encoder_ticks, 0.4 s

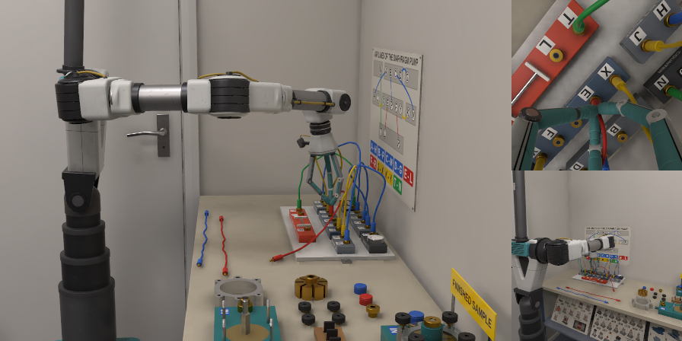R joints 97 20 -101 60 -87 75 -151, 716 -55 80, 15 3 -99, 97 18 16, 0, tips 0 -4 198, 6 3 200, -7 2 200. Torso joints 310. Base. Camera 350 -1933 583, 8 97 -21, 100 -8 0
3154,2280,901,2726,1056,2905,328,0,0,-4,198,6,3,200,-7,2,200,310,0,0,2048

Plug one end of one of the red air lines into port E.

3166,2303,901,2775,1055,2914,365,25,0,-18,200,16,9,199,-17,11,199,310,0,0,2048
